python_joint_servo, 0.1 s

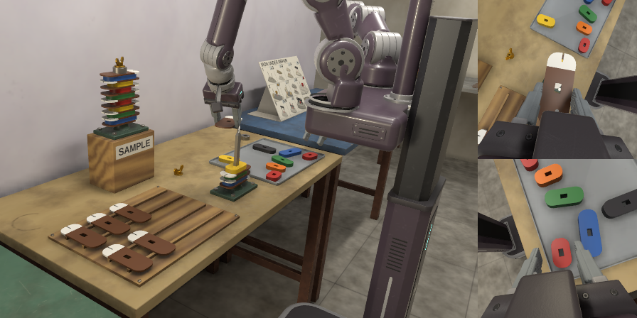R joints 51 62 11 112 -122 -31 -7, 285 -314 859, 12 54 -83, 97 -23 -1, 57. L joints 27 22 18 127 -120 -36 22, 345 202 1028, 14 -50 -85, -97 -26 0, 49. Torso joints 805. Base. Camera -276 1169 1347, 48 -80 -35, -84 -53 7
right.servo_j([0.893, 1.078, 0.183, 1.963, -2.135, -0.536, -0.114])
right.gripper.move(0.057)
left.servo_j([0.464, 0.380, 0.323, 2.209, -2.088, -0.632, 0.381])
left.gripper.move(0.049)
torso.move(0.805)
base.move(0.000, 0.000, 0.000)

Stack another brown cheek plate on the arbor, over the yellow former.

right.servo_j([0.912, 1.089, 0.168, 1.949, -2.177, -0.537, -0.080])
left.servo_j([0.323, 0.414, 0.315, 2.176, -2.110, -0.652, 0.386])
left.gripper.move(0.039)
